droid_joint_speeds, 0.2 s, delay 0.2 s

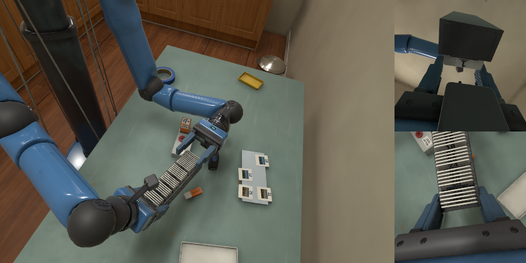R joints -25 55 46 38 -101 93, 590 170 169, -30 53 -79, 87 49 0, 62. L joints 40 12 95 93 -99 107, 519 296 215, 50 -86 1, 86 50 1, 58. Torso joints 639. Base. Camera 822 127 773, -53 31 -79, 38 92 11

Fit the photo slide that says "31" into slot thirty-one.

[0.00, 0.01, -0.02, 0.00, 0.01, 0.00, 0.45, 0.00, 0.34, -0.12, -0.47, 0.06, -0.91, 0.41, 0.000, 0.000, 0.000, 0.00]
